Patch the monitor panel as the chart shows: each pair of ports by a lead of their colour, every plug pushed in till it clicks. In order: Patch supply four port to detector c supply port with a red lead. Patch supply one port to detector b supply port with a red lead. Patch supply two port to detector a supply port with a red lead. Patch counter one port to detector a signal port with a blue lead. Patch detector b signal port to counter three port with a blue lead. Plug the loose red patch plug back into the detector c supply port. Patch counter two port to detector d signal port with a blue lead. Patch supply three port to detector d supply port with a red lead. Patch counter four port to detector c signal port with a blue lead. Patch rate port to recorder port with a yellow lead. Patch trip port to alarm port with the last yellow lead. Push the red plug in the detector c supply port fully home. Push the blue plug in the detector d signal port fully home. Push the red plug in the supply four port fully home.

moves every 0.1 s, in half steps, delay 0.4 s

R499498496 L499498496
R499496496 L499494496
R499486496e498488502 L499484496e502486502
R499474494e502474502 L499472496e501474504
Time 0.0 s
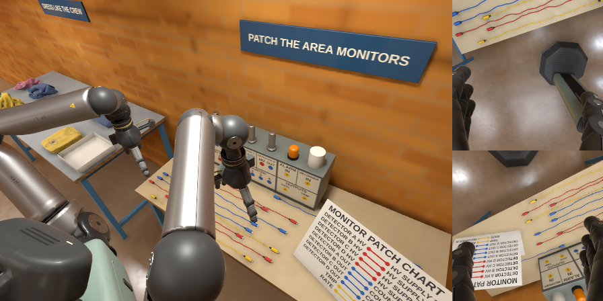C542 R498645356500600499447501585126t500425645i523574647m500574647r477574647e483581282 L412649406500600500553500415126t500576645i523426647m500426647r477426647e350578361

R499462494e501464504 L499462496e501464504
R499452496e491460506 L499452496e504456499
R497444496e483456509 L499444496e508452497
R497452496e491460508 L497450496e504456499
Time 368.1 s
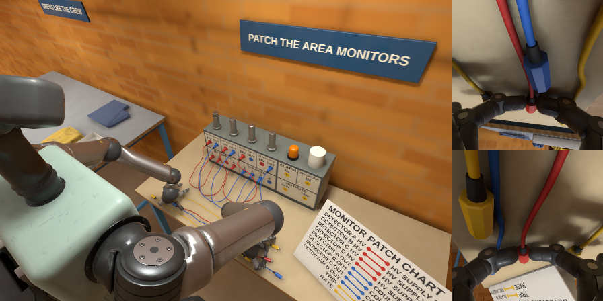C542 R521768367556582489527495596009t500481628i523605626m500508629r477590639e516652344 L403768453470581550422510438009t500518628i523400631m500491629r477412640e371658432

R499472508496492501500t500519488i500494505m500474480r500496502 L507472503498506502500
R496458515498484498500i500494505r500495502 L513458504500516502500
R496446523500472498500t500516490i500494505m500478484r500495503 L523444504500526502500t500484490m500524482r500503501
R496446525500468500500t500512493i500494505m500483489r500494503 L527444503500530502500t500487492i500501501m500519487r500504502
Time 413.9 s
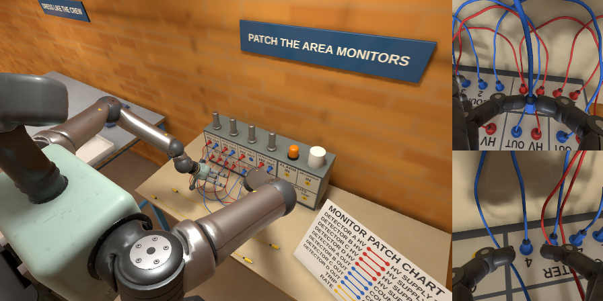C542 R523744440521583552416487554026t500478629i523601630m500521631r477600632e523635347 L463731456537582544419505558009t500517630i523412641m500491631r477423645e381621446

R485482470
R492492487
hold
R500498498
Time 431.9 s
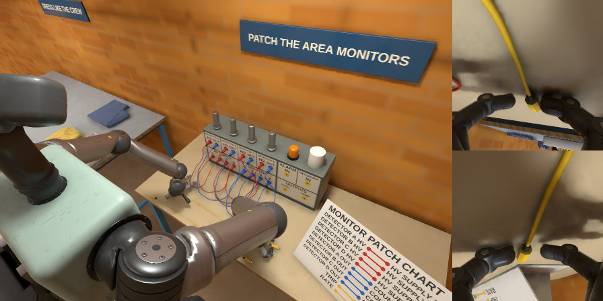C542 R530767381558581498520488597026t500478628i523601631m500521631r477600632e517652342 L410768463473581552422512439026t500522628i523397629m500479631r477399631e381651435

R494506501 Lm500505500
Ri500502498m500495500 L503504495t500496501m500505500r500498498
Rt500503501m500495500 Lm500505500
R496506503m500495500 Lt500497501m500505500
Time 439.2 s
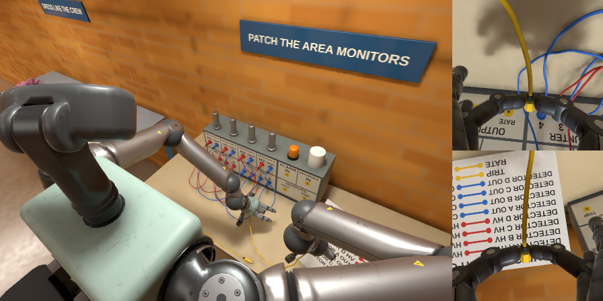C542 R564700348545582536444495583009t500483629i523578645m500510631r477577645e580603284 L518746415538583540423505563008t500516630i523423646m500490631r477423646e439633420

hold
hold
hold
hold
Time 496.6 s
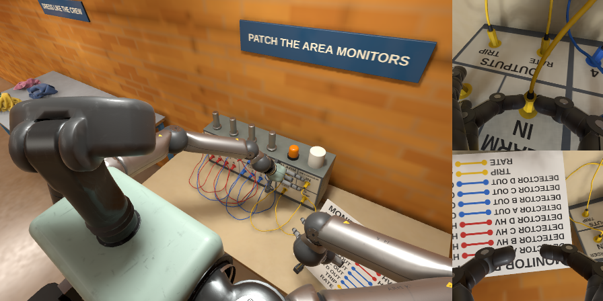C542 R565703346541582540436495577026t500477629i523603628m500521631r477603629e589609278 L550726439550581530426522563008t500516629i523422645m500490631r477422645e444636414

hold
hold
L498498500t500486492m500522485
Lt500495497m500509495
L496498501t500501500m500501500
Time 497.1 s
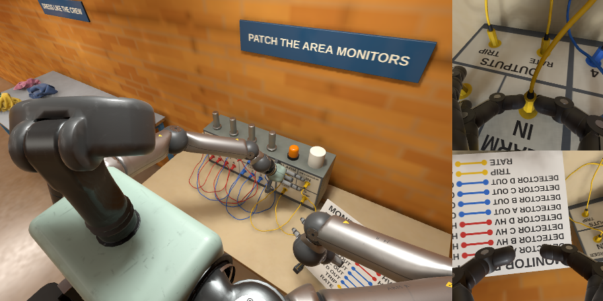C542 R564703346541582540436495577026t500477629i523603628m500521631r477603629e589609278 L550726439550581530426522563008t500516629i523422645m500490631r477422645e444636414

Lm500499500
L497500494500498500500t500501500
L494500487500496500500t500502500m500498500e506496497
L493500483t500503500m500497500
L495498485500498500500t500507500i500493496m500492499r500493496
L496498490500498500500i500486492r500486492
Lt500502500i500484491m500495500r500486492
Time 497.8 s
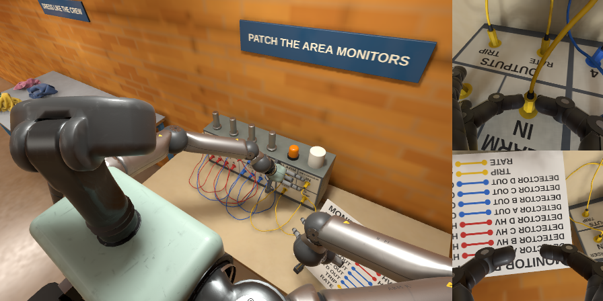C542 R565703346541582540436495577026t500477629i523603628m500521631r477603629e589609278 L550726439550581531425522562011t500517629i523422645m500489631r477422645e443636414

L496498499t500499500i500484489r500487491
Lt500497500i500484488r500488491
Li500485487r500490492
Li500486487
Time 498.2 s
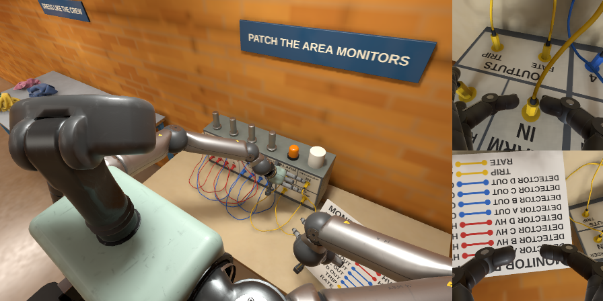C542 R564703346541582540436495577026t500477629i523603628m500521631r477603629e589609278 L549726436549581531424522561023t500523629i523414641m500482630r477413641e443635414

Lm500501500
Lt500497501i500499499m500504500
L496500501t500495500i500503503m500505500r500499499
Lt500501500m500505500
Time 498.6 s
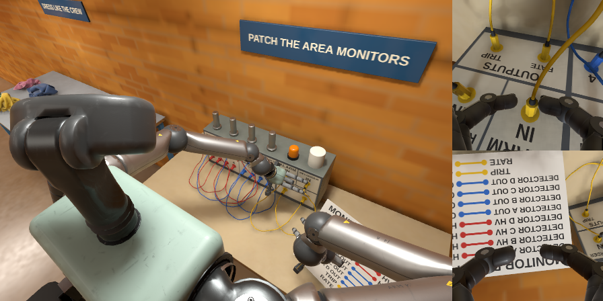C542 R564703346541582540436495577026t500477629i523603628m500521631r477603629e589609278 L549726436549581531424522561022t500521629i523401632m500481631r477401632e443635414

Lt500502500m500505500
Lt500502500i500501501m500505500
Lm500505500
Lm500505500
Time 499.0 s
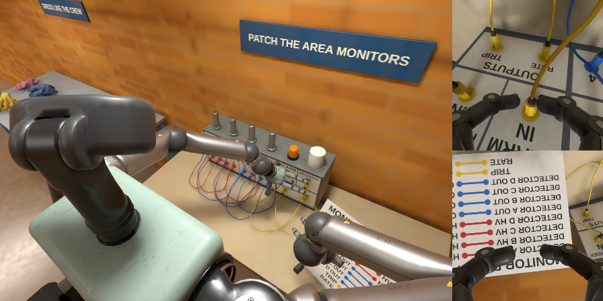C542 R565703346541582540436495577026t500477629i523603628m500521631r477603629e589609278 L549726436549581531424522561016t500518629i523396628m500485631r477398629e443635414

Lm500505500
Lt500497499m500502499
Lt500495498i500502502m500504497r500503503
Lt500493497i500506505m500506495r500505504
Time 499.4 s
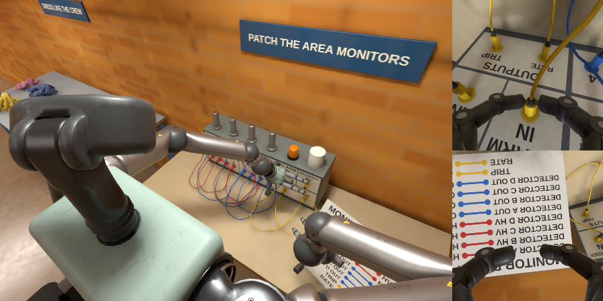C542 R565703346541582540436495577026t500477629i523603628m500521631r477603629e589609278 L549726436549581531424522561012t500520629i523397629m500490631r477398629e443635414

Lt500488494i500506505m500516489r500506505
Lt500482489i500507505m500525479r500506505
Lt500479487i500506505m500528477r500506505
Li500507505r500507505
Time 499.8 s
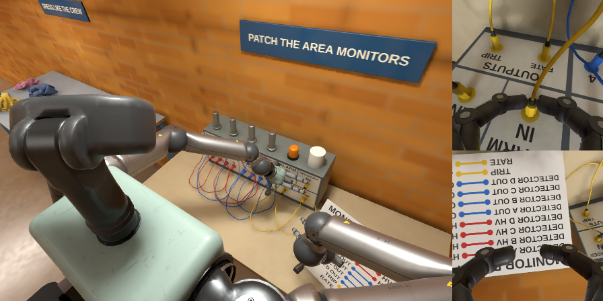C542 R564703346541582540436495577026t500477629i523603628m500521631r477603629e589609278 L549726436549581531424522561009t500519629i523398630m500493631r477399630e443635414

L500496498t500478486i500507505m500528477r500507505
L502492500t500477485i500507505m500528476r500507504
L505490503i500507504r500507504
L507490507m500525480r500507504
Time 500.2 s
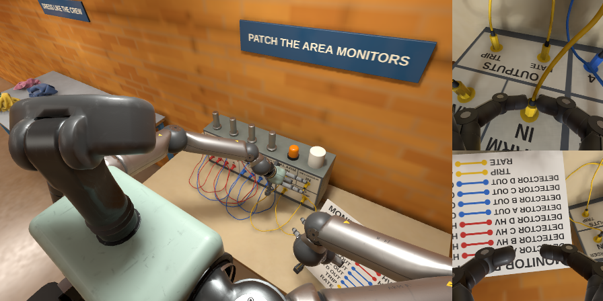C542 R564703346541582540436495577026t500477629i523603628m500521631r477603629e589609278 L549726436549581531424522561008t500518630i523405635m500493631r477406636e443635414

L510490512i500504502r500507504
L511490516i500506503r500506503
L514488520i500507504
L516488524
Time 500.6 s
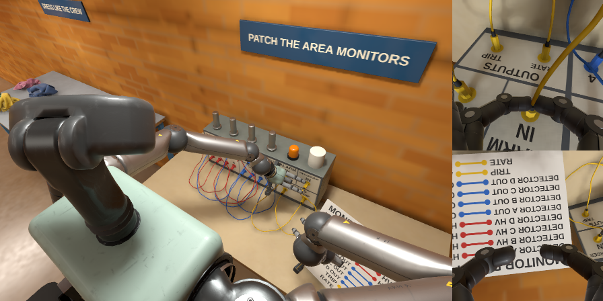C542 R564703346541582540436495577026t500477629i523603628m500521631r477603629e589609278 L549726436549582531424522561000t500515629i523411640m500498628r477414641e444635414

L517488526i500506503m500524481r500502501
hold
hold
hold
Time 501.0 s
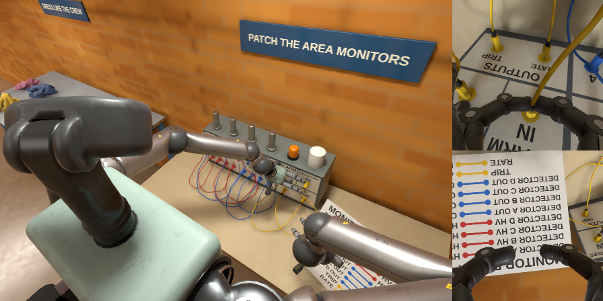C542 R564703345542582540436495577026t500477629i523603628m500521631r477603629e589609278 L549726436548582530424522561000t500515629i523415642m500498628r477421645e445635414

Li500505503
L511488514t500482489i500503502m500522484r500498499
L500494500t500490494i500494497m500509493r500489494
L493496493t500501500i500484489m500492501r500481489
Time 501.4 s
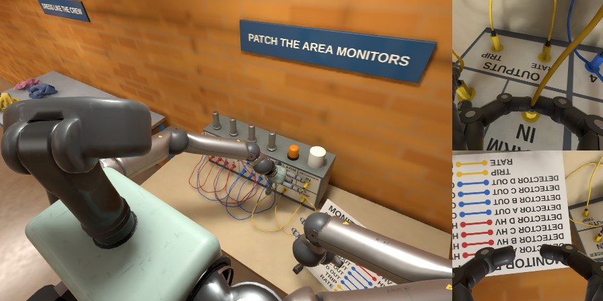C542 R564703345541582540436495577026t500477629i523603628m500521631r477603629e589609278 L549726437548582530424522561000t500514628i523416642m500498628r477422645e445636413

Lt500506501i500483488m500484502r500484490
Lt500507501i500484487m500483502r500487491
L495492493t500507501i500491493r500492493
Lt500503500i500497497m500495501r500493494
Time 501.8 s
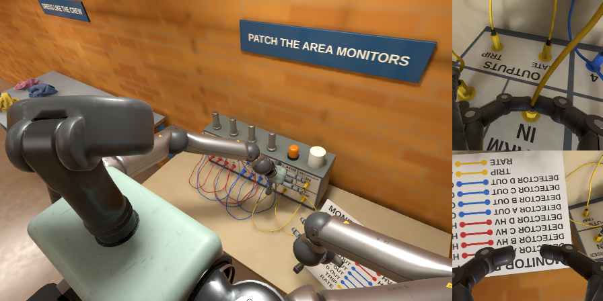C542 R564703346541582540436495577026t500477629i523603628m500521631r477603629e589609278 L550726437549582531424522561000t500515629i523416643m500498628r477420644e444636414

L496496499t500500499m500500501
Li500501500m500501500r500498498
Lt500499500i500497497
L498498498i500496496
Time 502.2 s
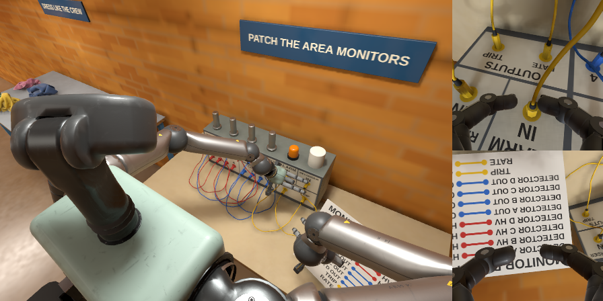C542 R565703346541582540436494577026t500477629i523603628m500521631r477603629e589609278 L549726436549581531424522561023t500521629i523396628m500480630r477400632e443636415

L498496498t500497501i500496497m500503500
L496490501500504500500t500495500m500505500
L496490503500506500500m500505500
Lt500496500m500505500
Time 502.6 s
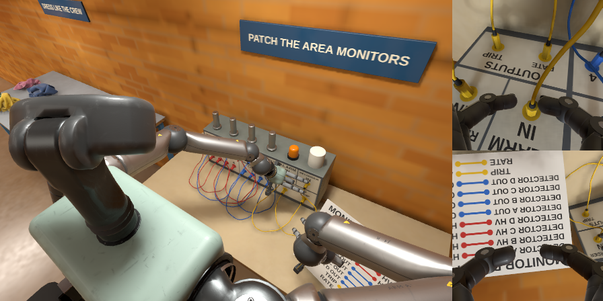C542 R565703346541582540436495577026t500477629i523603628m500521631r477603629e589609278 L549726436549581531424522561022t500520629i523401632m500481631r477398629e443636414

L498498498500502498500t500502500m500505500
Lt500502500m500505500
L498498498500500500500m500505500
L496498501m500505500
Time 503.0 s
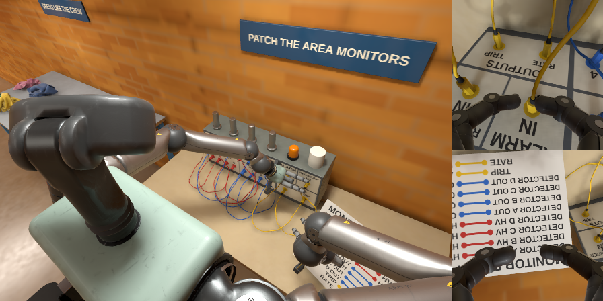C542 R564703346541582540436495577026t500477629i523603628m500521631r477603629e589609278 L549725436550581530426522563014t500517629i523398629m500485631r477398629e443635415

Lm500505500
Lt500497499m500502499
Lt500495498i500503503m500504497r500503503
Lm500502497
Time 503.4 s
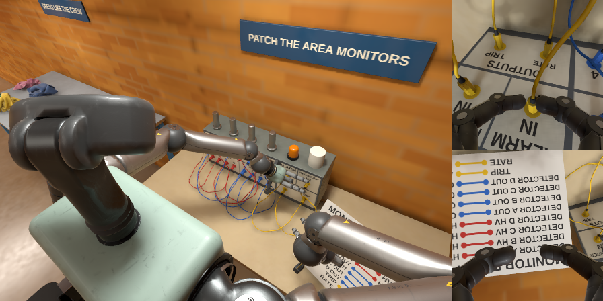C542 R564703346541582540436495577026t500477629i523603628m500521631r477603629e589609278 L549725436550581530426522563009t500518629i523397629m500491631r477398629e442635415

Lt500499500i500502501m500496500r500502502
Lt500504501i500499499m500489502r500499499
Lt500505501i500497497m500487502r500498498
Li500497497
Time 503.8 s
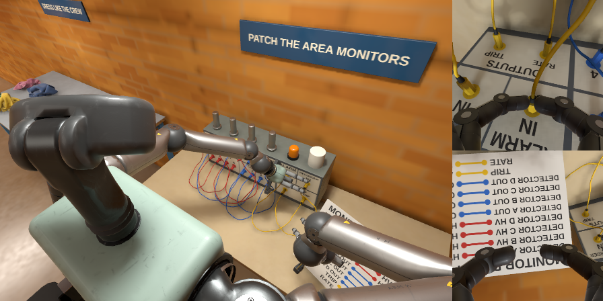C542 R564703346541582540436495577026t500477629i523603628m500521631r477603629e589609278 L549724437550581530426522563003t500516628i523398630m500495629r477399630e442635415

Lt500503501i500496496
Lt500503500r500499499
Lt500502500i500496496
Lt500501500
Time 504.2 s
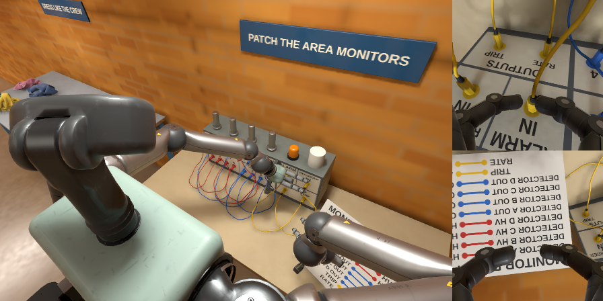C542 R565703346541582540436495577026t500477629i523603628m500521631r477603629e589609278 L549724436550581530426522563015t500518629i523401632m500485630r477399630e442635415

hold
L497500496t500499500
L497506496t500499500
L497508496
L497502496
hold
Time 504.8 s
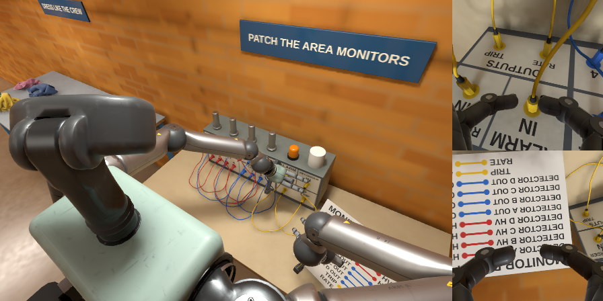C542 R565703346541582540436495577026t500477629i523603628m500521631r477603629e589609278 L549725437550581530426522563021t500521629i523401632m500482630r477398629e442635415

hold
hold
L498496502t500497500i500496497m500503500
L497496505t500495500m500505500
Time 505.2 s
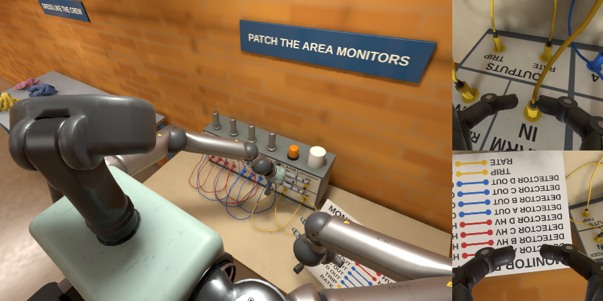C542 R565703346541582540436495577026t500477629i523603628m500521631r477603629e589609278 L549726436550581530426522563020t500520629i523401633m500482630r477397629e443636415

L496496503
Lt500496500m500505500
Lt500502500m500505500
Lm500505500
Lm500505500
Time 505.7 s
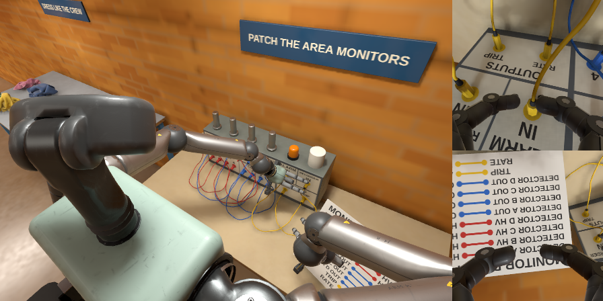C542 R565703346541582540436495577026t500477629i523603628m500521631r477603629e589609278 L549726436550581530426522563014t500517629i523399630m500485631r477397629e443635415

Lm500505500
Lt500499500m500501500
Lt500496499i500502501m500503498r500502502
Lt500493497i500504503m500507495r500505504
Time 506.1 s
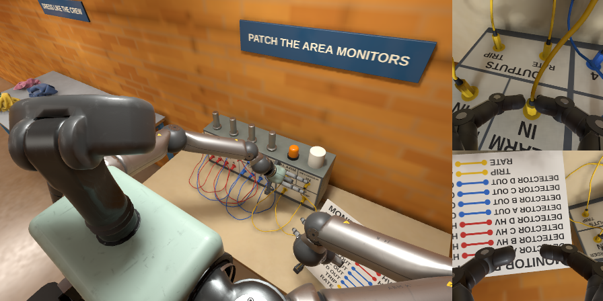C542 R564703346541582540436495577026t500477629i523603628m500521631r477603629e589609278 L549725436550581530426523563009t500517629i523398629m500491631r477397629e443635415

Lt500488494i500506505m500515489r500506505
Lt500483490i500506505m500521483r500506505
Lt500485492i500506505m500519486r500506505
Lt500483490i500507505m500522483r500507505
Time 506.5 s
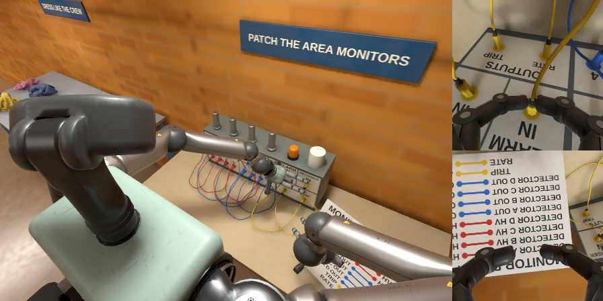C542 R564703346541582540436495577026t500477629i523603628m500521631r477603629e589609278 L549725437550581530426522563004t500516628i523399630m500494630r477398630e443635415

L502498502t500482488i500507504m500525480r500507505
L505496505t500481487i500507504m500527478r500507504
L508496511i500507504r500507504
L511494514t500480486i500507504m500527477r500507504
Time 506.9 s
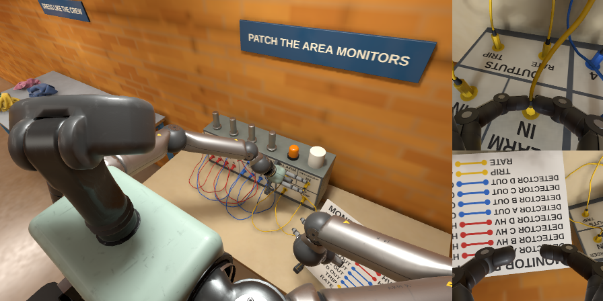C542 R564703346541582540436495577026t500477629i523603628m500521631r477603629e589609278 L549725437550581530426522563002t500514629i523406636m500495630r477405636e443635415

L513494516i500507504r500507504
L516494520i500507503r500506503
L518494523
L519494525
